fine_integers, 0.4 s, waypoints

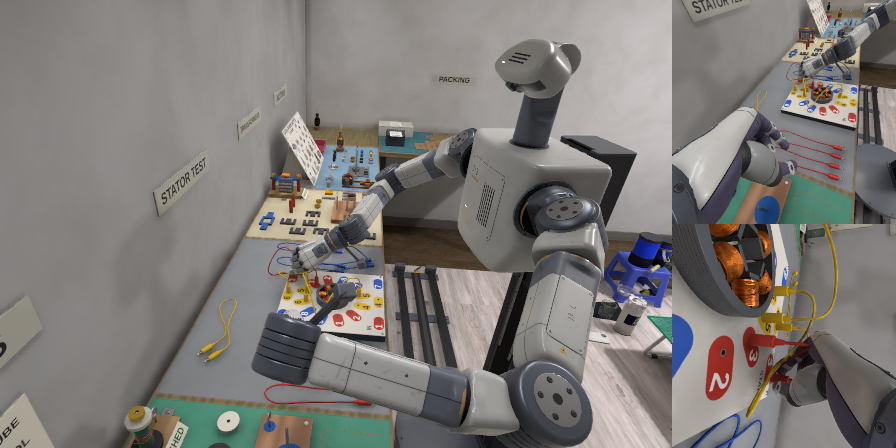R 567 -193 50, 59 -44 -68, 64 77 5, 1, tips 14 36 125, 16 59 126, 7 45 65, -10 42 58, -21 41 53. L 527 294 227, -43 -25 -87, -50 86 0, 8, tips 15 -30 125, 15 -63 125, 6 -43 74, -10 -40 66, -22 -39 60. Base. Camera 550 777 744, -9 -87 -48, -100 9 3
56725,-19321,4963,8198,21880,-2849,78,1435,3587,12455,1572,5871,12567,666,4460,6500,-977,4224,5819,-2115,4070,5288,52681,29411,22717,6876,-25404,1868,791,1474,-3029,12473,1520,-6292,12535,650,-4349,7414,-980,-4016,6608,-2161,-3924,5969,0,0,0

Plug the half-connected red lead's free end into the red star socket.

57143,-19522,5540,8186,22557,-3250,702,1455,3049,12442,1560,6180,12592,665,4400,7129,-975,4180,6236,-2128,3969,5811,52683,29411,22726,6877,-25404,1869,827,1535,-3023,12492,1520,-6386,12571,644,-4348,7452,-991,-4072,6571,-2091,-3923,5955,-7,-9,-1
